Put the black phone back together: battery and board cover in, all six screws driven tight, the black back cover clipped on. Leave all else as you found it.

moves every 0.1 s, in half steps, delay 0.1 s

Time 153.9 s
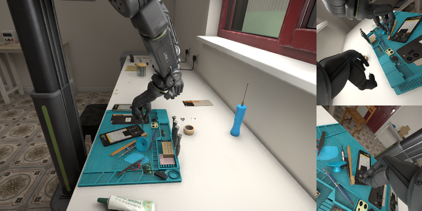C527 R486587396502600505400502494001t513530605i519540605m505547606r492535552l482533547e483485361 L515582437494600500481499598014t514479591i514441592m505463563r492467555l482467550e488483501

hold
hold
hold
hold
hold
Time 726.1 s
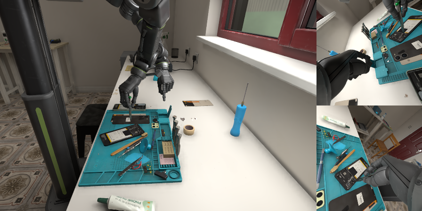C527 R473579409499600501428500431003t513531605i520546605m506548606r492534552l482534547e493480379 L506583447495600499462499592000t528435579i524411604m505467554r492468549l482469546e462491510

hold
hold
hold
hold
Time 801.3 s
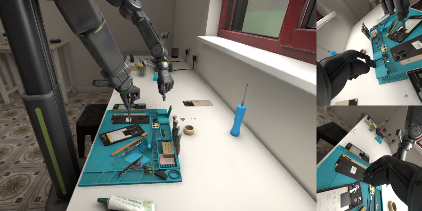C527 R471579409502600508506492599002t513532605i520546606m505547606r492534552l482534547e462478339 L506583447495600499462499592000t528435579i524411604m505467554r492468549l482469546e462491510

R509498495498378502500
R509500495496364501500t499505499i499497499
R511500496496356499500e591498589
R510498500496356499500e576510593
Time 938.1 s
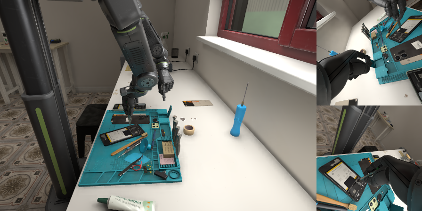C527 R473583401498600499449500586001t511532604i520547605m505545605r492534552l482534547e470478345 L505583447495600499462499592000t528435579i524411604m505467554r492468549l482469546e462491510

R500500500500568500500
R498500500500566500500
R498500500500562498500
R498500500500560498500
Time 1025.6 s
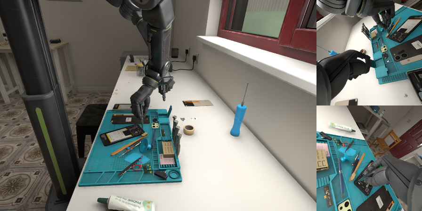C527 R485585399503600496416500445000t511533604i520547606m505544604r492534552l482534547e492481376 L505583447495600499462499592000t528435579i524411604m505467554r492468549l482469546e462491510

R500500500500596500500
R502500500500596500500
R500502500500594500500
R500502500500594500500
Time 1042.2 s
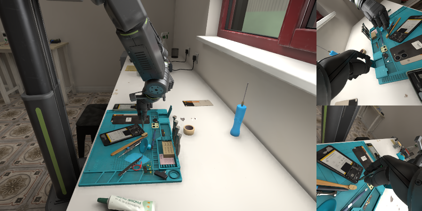C527 R486586398499600500467500594000t511533604i520547606m505544604r492534552l482534547e471480347 L505583447495600499462499592000t528435579i524411604m505467554r492468549l482469546e462491510

R496500499500564500500
R496500499500560498500
R496500499500558498500
R496500499500554498500
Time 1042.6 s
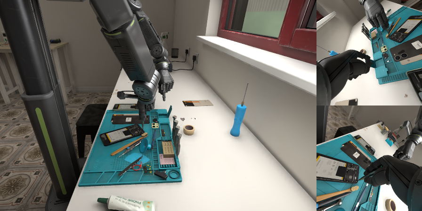C527 R486586398499600500500500600000t511533604i520547606m505544605r492534552l482534547e467479343 L505583447495600499462499592000t528435579i524411604m505467554r492468549l482469546e462491510

R496500499500552500500
R496502499500552500500
R496502501500550500500
R494500501498550500500
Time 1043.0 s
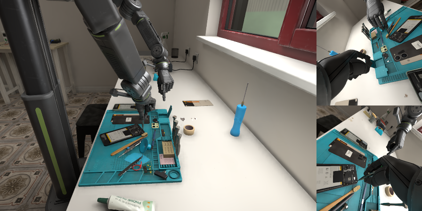C527 R486586398499600501529500596000t511533604i520547606m505544605r492534552l482534547e462480340 L505583447495600499462499592000t528435579i524411604m505467554r492468549l482469546e462491510

R496500499498548500500
R496500499500550500500
R496500497500552500500
R496500499500558500500
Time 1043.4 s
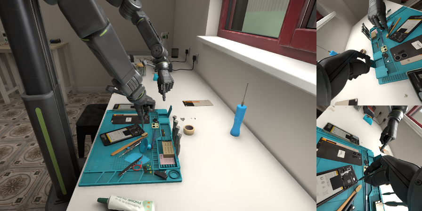C527 R486586398499600501553500585000t511533604i520547606m505545605r492534552l482534547e456482338 L505583447495600499462499592000t528435579i524411604m505467554r492468549l482469546e462491510

R496500499498564500500
R496500501500570498500
R496500501500576498500
R496502501500578498500
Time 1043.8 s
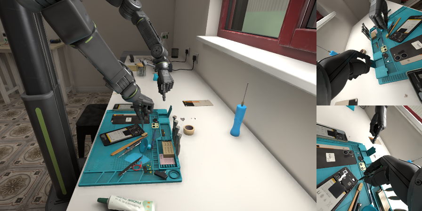C527 R485586398499600501580500560000t511533604i520547606m505544605r492534552l482534547e449485338 L505583447495600499462499592000t528435579i524411604m505467554r492468549l482469546e462491510

R496500501498576500500
R496500501498570500500
R496500501500562500500
R496500501500550500500e488526514
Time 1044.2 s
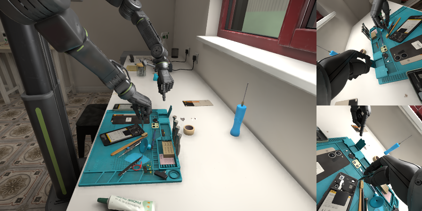C527 R485586398500600501597500525001t511533604i520547606m505545605r492534552l482534547e444491340 L505583447495600499462499592000t528435579i524411604m505467554r492468549l482469546e462491510

R496500501500538500500
hold
hold
hold
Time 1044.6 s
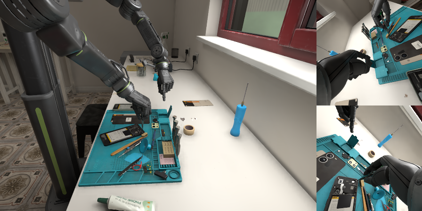C527 R485586398500600501600500508001t511533604i520547606m505545605r492534552l482534547e443493341 L505583447495600499462499592000t528435579i524411604m505467554r492468549l482469546e462491510

hold
R498498502
R498494502
R498488502
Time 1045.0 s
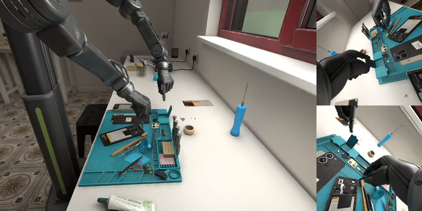C527 R485586398500600501600500508001t511533604i521547606m505545605r492534552l482534547e443493341 L505583447495600499462499592000t528435579i524411604m505467554r492468549l482469546e462491510

R498484502500498500500
R498486502500484500500
R496492501500466500500
R496496499500448500500
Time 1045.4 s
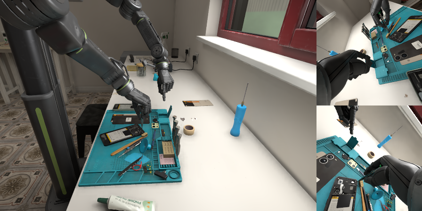C527 R485584398499600501599500515001t511533604i521547606m505545605r492534552l482534547e444491340 L505583447495600499462499592000t528435579i524411604m505467554r492468549l482469546e462491510

R498498500500438498500
R500498498500430498500
R498500500500422500500
R500498498500414500500
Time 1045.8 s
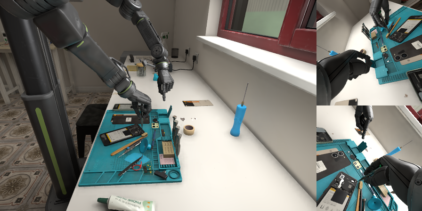C527 R485584398500600500587500550001t511533604i521547606m505544605r492534552l482534547e447486337 L505583447495600499462499592000t528435579i524411604m505467554r492468549l482469546e462491510

R500498500500404500500
R500498500500394500500
R502498502502386500500
R504498501502376500500e613458542
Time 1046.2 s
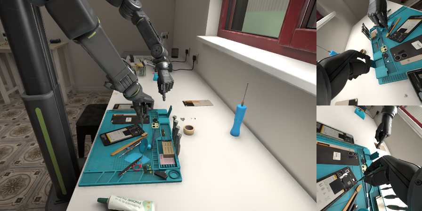C527 R485584399500600500546500589001t511533604i521547606m505544605r492534552l482534547e457480338 L505583447495600499462499592000t528435579i524411604m505467554r492468549l482469546e462491510

R505496497500368500500
R503496494498362500500
R503498492496356501500
R503498494496354501500
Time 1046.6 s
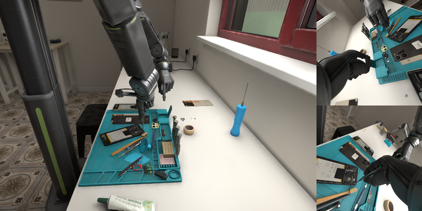C527 R486584399501600501474499597001t511533604i521547606m505544605r492534552l482534547e473476347 L506583447495600499462499592000t528435579i524411604m505467554r492468549l482469546e462491510

R504498499496352501500
R504498503496354499500
R503498505498356500500e559514588
R501498504498364500500
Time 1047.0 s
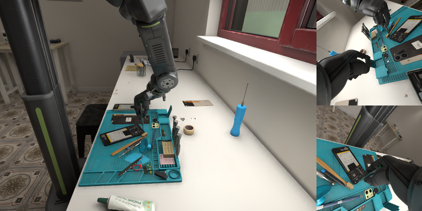C527 R486584398500600501412500548001t511533604i521547606m505544605r492534552l482534547e485477360 L506583447495600499462499592000t528435579i524411604m505467554r492468549l482469546e462491510

R499498504498370500500e535518572
R499500506498380500500
R499500508498388500500
R499500508498400498500
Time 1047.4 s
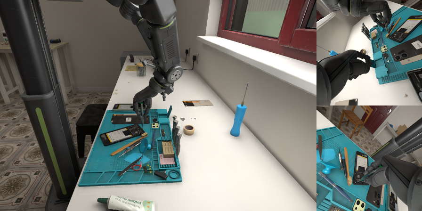C527 R486584399500600500402500481001t511533604i521547606m505544605r492534552l482534547e490479370 L506583447495600499462499592000t528435579i524411604m505467554r492468549l482469546e462491510

R497498506498408498500
R497498506498418498500
R495498505500426500500
R495498503500434500500
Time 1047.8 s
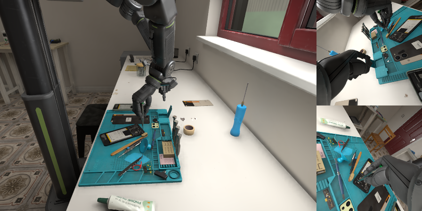C527 R486584399500600500422500438001t511533604i521547606m505544605r492534552l482534547e493478377 L506583447495600499462499592000t528435579i524411604m505467554r492468549l482469546e462491510

R495500503500440500500
R495500503500458500500
hold
R498498502
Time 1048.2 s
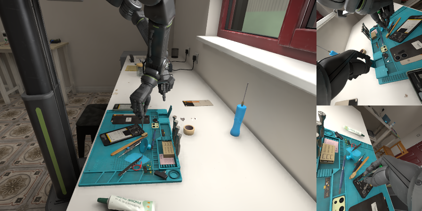C527 R486584399500600500441500419001t511533604i521547606m505544605r492534552l482534547e495478381 L506583447495600499462499592000t528435579i524411604m505467554r492468549l482469546e462491510

hold
hold
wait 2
R495486495496508499500
R490474488494518497500
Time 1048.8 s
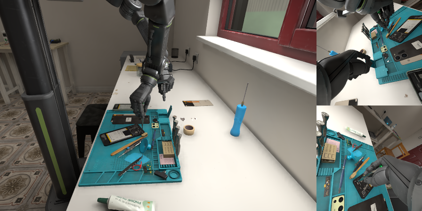C527 R486584399500600500441500419001t511533604i521547606m505544605r492534552l482534547e495478381 L506583447495600499462499592000t528435579i524411604m505467554r492468549l482469546e462491510

R484458475490530496500
R476450460488542496500
R468454436490554498500
R461464413494564499500e457474388
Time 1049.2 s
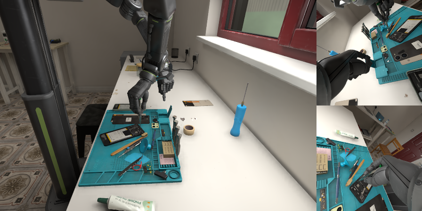C527 R483577394501600495426497433001t511533604i521547606m505544605r492534552l482534547e494473373 L506583447495600499462499592000t528435579i524411604m505467554r492468549l482469546e462491510

R454478394498570500500e435480370
R450488383500574500500e416486365
R449494376500574500500e408484376
R449498376500574500500e408482392
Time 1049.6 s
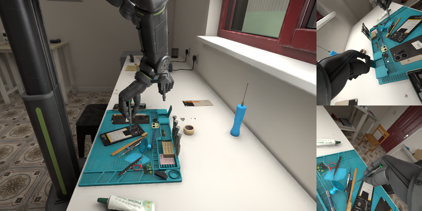C527 R475574376499600494406497467001t511533604i521547606m505544605r492534552l482534547e482470352 L505583446495600499462499592000t528435579i524411604m505467554r492468549l482469546e462491510

R450508381498572500500e412486413
R455518390498570500500e423494435
R462534407498564500500e449508464
R471546427500556500500
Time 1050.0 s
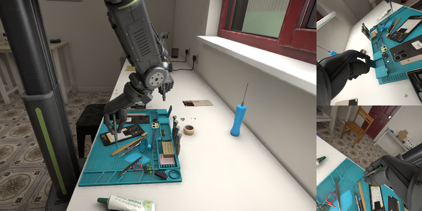C527 R468577358496600494400496506001t511533604i521547606m505544605r492534552l482534547e469469340 L505583447495600499462499592000t528435579i524411604m505467554r492468549l482469546e462491510

R480546450500542500500
R487538470500530498500
R492524485
hold
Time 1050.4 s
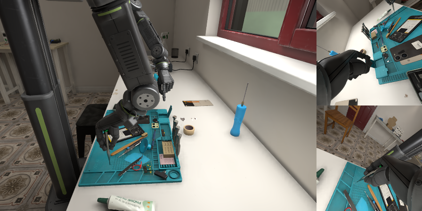C527 R465584351495600496403496526001t511533604i521547606m505544605r492534552l482534547e467472340 L506583447495600499462499592000t528435579i524411604m505467554r492468549l482469546e462491511

hold
hold
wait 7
R495498503
hold
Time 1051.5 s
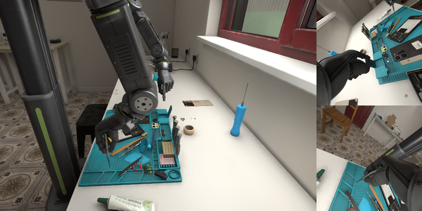C527 R465584351496600496404497527001t511533604i521547606m505544605r492534552l482534547e467473340 L505583447495600499462499592000t528435579i524411604m505467554r492468549l482469546e462491511

hold
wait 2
R497500504
R497504506
R497506506
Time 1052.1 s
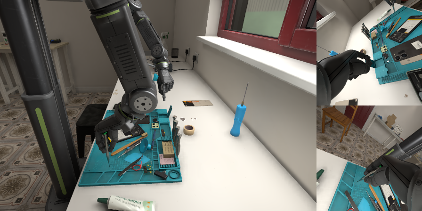C527 R465585351496600496404497527001t511533604i521547606m505544605r492534552l482534547e467473340 L505583447495600499462499592000t528435579i524411604m505467554r492468549l482469546e462491511

R497508504
R498506502
R498506502
R498502500
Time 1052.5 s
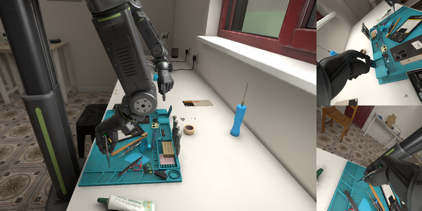C527 R465586351495600496404497527001t511533604i521547606m505544605r492534552l482534547e467474341 L505583447495600499462499592000t528435579i524411604m505467554r492468549l482469546e462491511

hold
R498500498
hold
hold
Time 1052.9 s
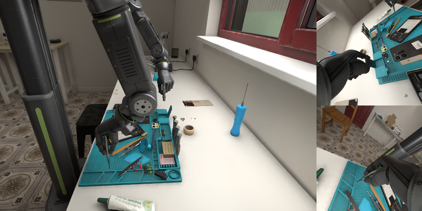C527 R465587351496600496404497527001t511533604i521547606m505544605r492534552l482534547e468474341 L505583447495600499462499592000t528435579i524411604m505467554r492468549l482469546e462491511

R498498500
R498494502
R498490502
R497486504
R497482504
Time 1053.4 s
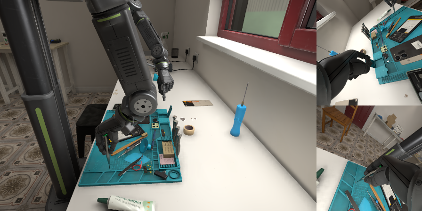C527 R465586351496600496404497527001t511533604i521547606m505544605r492534552l482534547e467473341 L505583447495600499462499592000t528435579i524411604m505467554r492468549l482469546e462491511

hold
R497490504
hold
hold
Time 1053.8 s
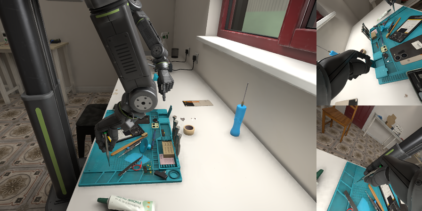C527 R465584351496600496404497527001t511533604i521547606m505544605r492534552l482534547e467472340 L505583447495600499462499592000t528435579i524411604m505467554r492468549l482469546e462491511

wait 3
R500506500
R500512500
R500514500
R500510502
R498506502
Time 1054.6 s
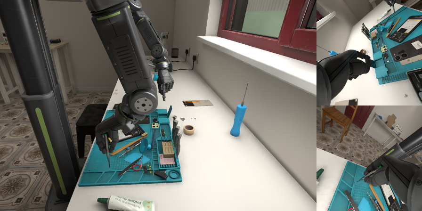C527 R465586351495600496404497527001t511533604i521547606m505544605r492534552l482534547e467474341 L505583447495600499462499592000t528435579i524411604m505467554r492468549l482469546e462491511

R498504502
R496504499
R498502498
hold
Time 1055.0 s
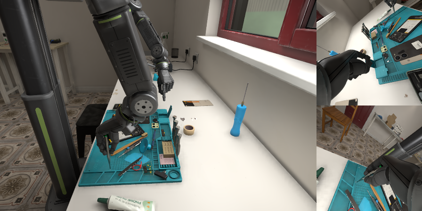C527 R465587351495600496404497527001t511533604i521547606m505544605r492534552l482534547e468475342 L505583447495600499462499592000t528435579i524411604m505467554r492468549l482469546e462491511

R498498498
hold
hold
R498496502
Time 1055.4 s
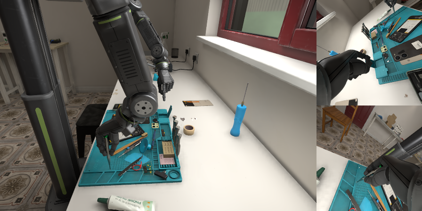C527 R465587351495600496404497527001t511533604i521547606m505544605r492534552l482534547e468475342 L505583447495600499462499592000t528435579i524411604m505467554r492468549l482469546e462491511

R498492502
R497486504
R497482504
R497484506
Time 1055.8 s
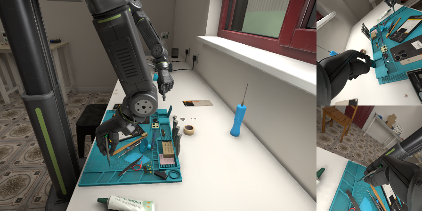C527 R465586351496600495404497527001t511533604i521547606m505544605r492534552l482534547e467473341 L506583447495600499462499592000t528435579i524411604m505467554r492468549l482469546e462491511

R497490504
hold
hold
hold
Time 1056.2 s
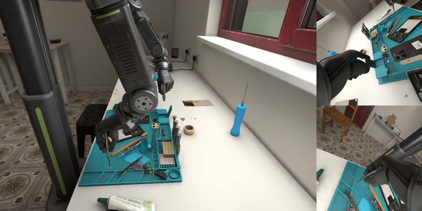C527 R465584351496600496404497527001t511533604i521547606m505544605r492534552l482534547e467473340 L505583447495600499462499592000t528435579i524411604m505467554r492468549l482469546e462491511

hold
hold
R499488508500494500500
R502474514500484500500
